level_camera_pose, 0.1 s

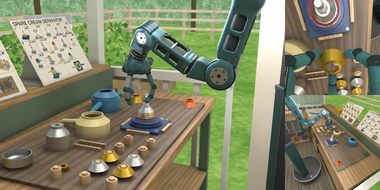R -20 340 1229, 0 100 -1, 48 0 -88, 55, tips 0 -36 152, 31 18 153, -32 18 153. Base. Camera 491, 0 26 97, 100 0 0
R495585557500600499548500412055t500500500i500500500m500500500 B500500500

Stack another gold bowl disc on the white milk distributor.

R499582569500600500525500403040t500501500i497498499m502499500
